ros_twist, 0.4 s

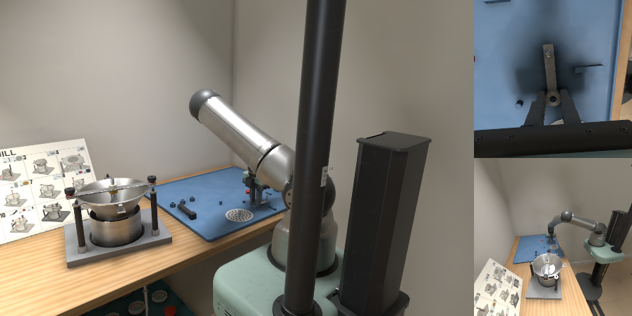R 479 -273 25, 0 0 -100, -100 0 0, 22. Base. Camera -352 550 567, 72 -63 -29, -65 -76 2

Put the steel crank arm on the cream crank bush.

twist: {linear: {x: 0.015, y: 0.071, z: 0.161}, angular: {x: 0.01, y: 0.00, z: -0.01}}
gripper: {position: 0.000}
cmd_vel: {linear: {x: 0.000, y: 0.000}, angular: {z: 0.000}}
